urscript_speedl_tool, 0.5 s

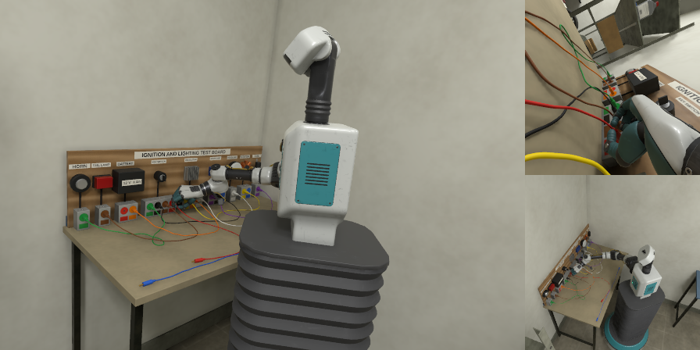R -324 515 1407, -62 78 7, -61 -43 -67, 0, tips 17 35 107, 19 56 108, 6 43 74, -10 40 66, -21 39 59. Base. Camera 555, 3 22 97, 99 -12 0

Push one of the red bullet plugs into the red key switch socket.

speedl(in_tool([-0.013, -0.001, -0.001, 0.00, 0.00, 0.00]), a=5)
rq_move(254)
set_thumb([0.002, 0.015, -0.010])
set_index([0.002, -0.016, -0.009])
set_middle([0.000, 0.000, -0.005])
set_ring([0.000, 0.000, -0.006])
set_little([0.002, 0.000, -0.006])
set_base([0.000, 0.000, 0.000])
